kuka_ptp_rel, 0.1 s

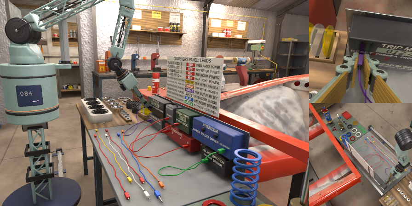R joints -68 59 136 -16 -51 -7, 218 670 148, 1 60 -80, 100 -1 0, 11. Torso joints 318. Camera 1513 123 483, -88 42 -23, 42 91 1

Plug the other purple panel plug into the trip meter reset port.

GRIP(0.0)
